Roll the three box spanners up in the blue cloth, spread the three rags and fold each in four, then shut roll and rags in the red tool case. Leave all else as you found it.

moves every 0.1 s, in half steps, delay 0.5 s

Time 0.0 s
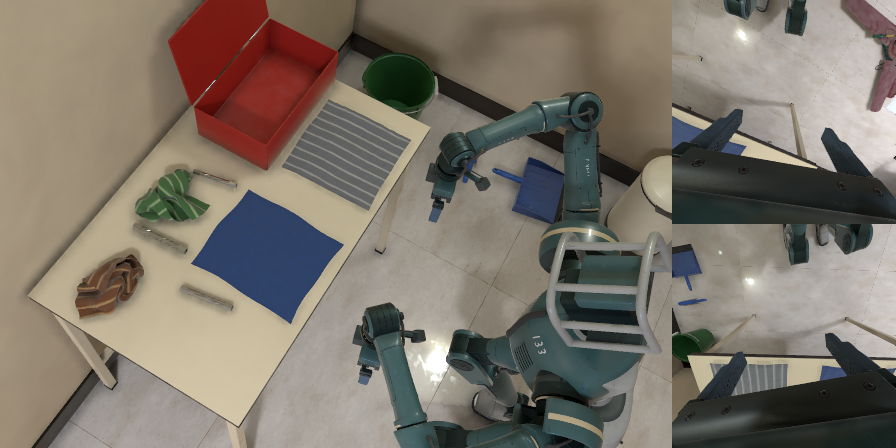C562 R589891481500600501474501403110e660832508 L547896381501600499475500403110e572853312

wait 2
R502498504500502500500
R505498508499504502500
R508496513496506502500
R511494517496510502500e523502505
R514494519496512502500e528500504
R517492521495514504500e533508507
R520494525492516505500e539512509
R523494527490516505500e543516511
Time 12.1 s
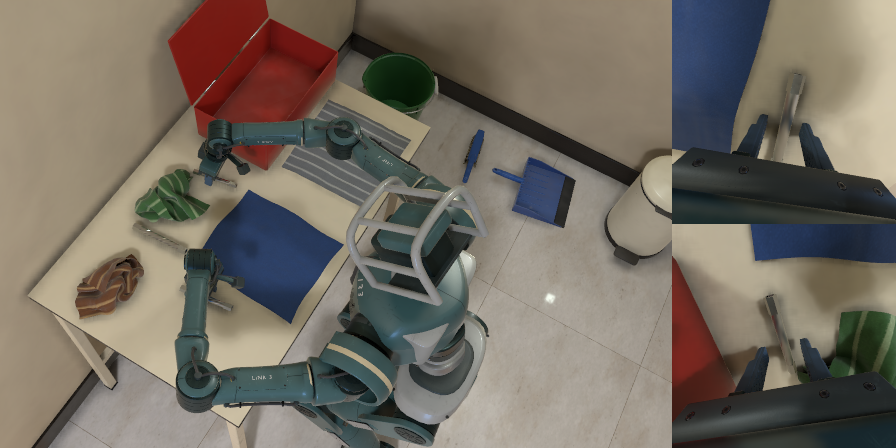C562 R447936521484598507464500407045e531880514 L451941429500600500462500407045e458872356

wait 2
R500504500
R500506500
R500508500
R500508500
R500508500
R500508500
R500506500
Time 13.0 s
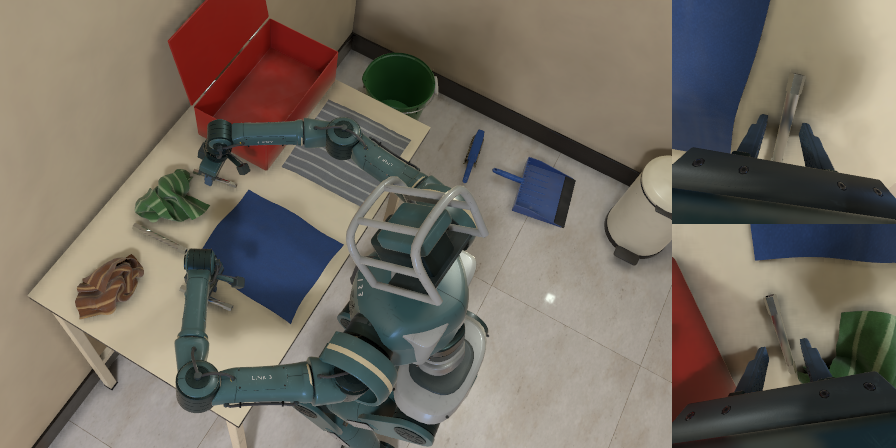C562 R447936521484598507464500407045e531880514 L451941429500600500462500407045e458872356

R500506500
R500506500
R500508500
R500510500
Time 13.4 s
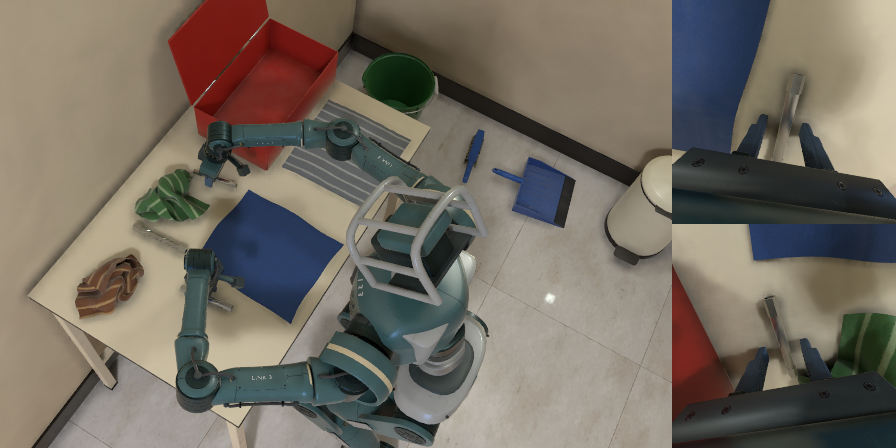C562 R447938521484598507463500407045e531881514 L451941429500600500462500407045e458872356

R500500500
hold
hold
hold
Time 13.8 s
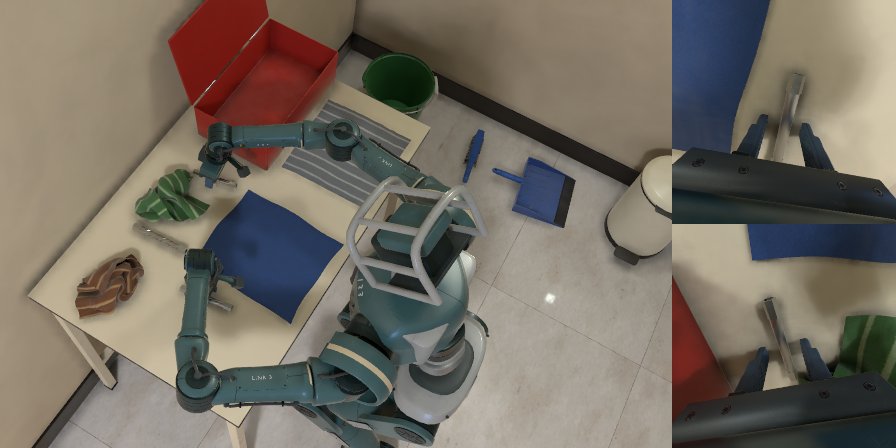C562 R447939520484598507464500407045e531881514 L451941429500600500462500407045e458872356

hold
hold
R500498500500500500495 L500498500500500500495
R500498500500500500460 L500498500500500500460
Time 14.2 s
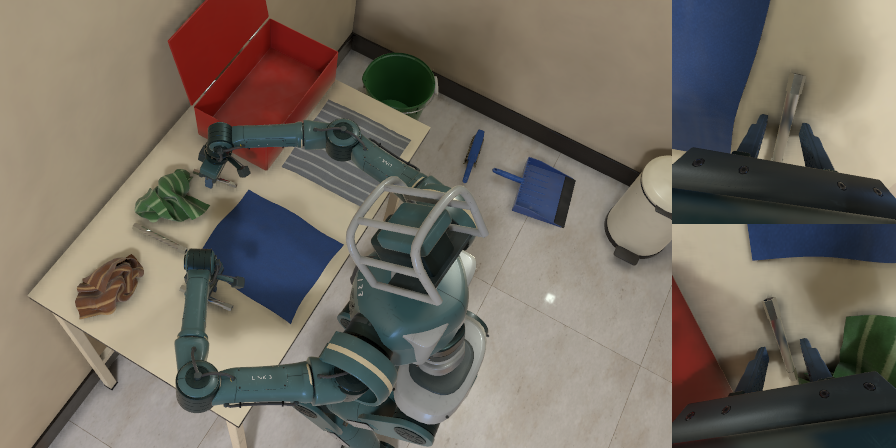C562 R447939520484598507463500407045e531881514 L451941429500600500462500407045e458872356

R499498502500500500460 L500498500500500500460
R499500502500500500467 L500498500500500500466
R500500500
L500500500
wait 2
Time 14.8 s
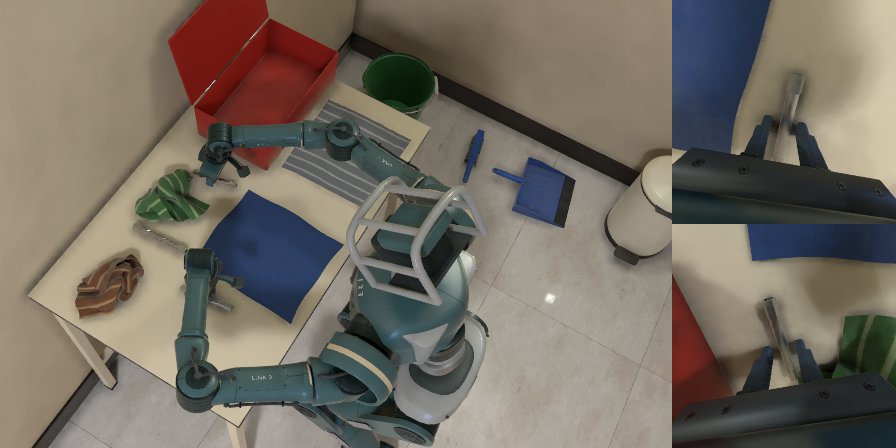C562 R447939520484598507464500407028e531881514 L451940429500600500462500407030e458872356

hold
R500480500 L502468501500490500500
R500460500 L507438504500478500500
R505452496 L514438507500472500500
R509456494 L522458510500470500500
R509458494500504500500 L531476515500468500500
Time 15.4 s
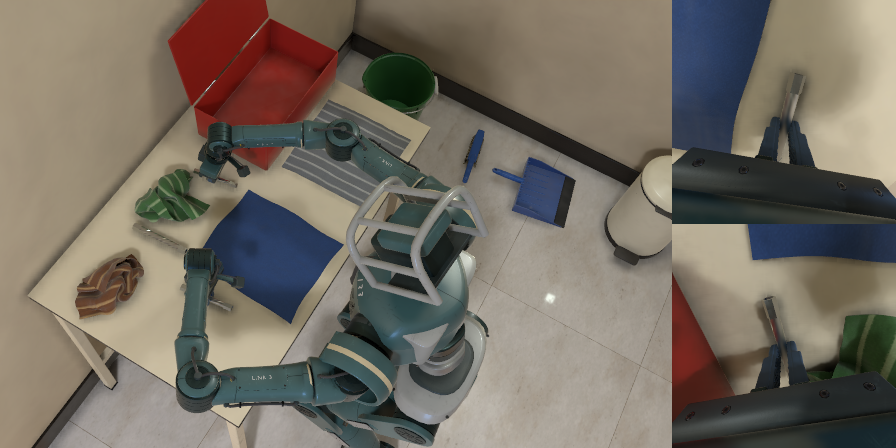C562 R447939521484598507464500407011e530881514 L451940429500600500462500407014e458872356

R510458492500506500500 L537488520500466500500
R511458490500506500500 L539496521500466500500
R512458489500508500500 L541498522501466498500
R516460487500508500500 L541498522501466498500
